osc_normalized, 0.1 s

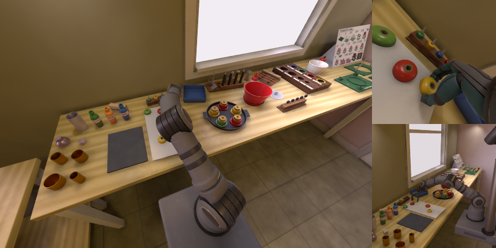R 658 -13 23, 0 0 -100, 100 -5 0, 41, tips 13 11 104, 20 65 105, 5 65 105. Base. Camera 12 131 613, 61 -24 -76, -36 -93 0

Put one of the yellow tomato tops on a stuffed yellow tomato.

[-0.002, -0.006, 0.030, 0.000, 0.000, 0.000, 0.37, 0.000, 0.000, 0.000, 0.000, 0.000, 0.000, 0.000, 0.000, 0.000, 0.000, 0.000, 0.000]
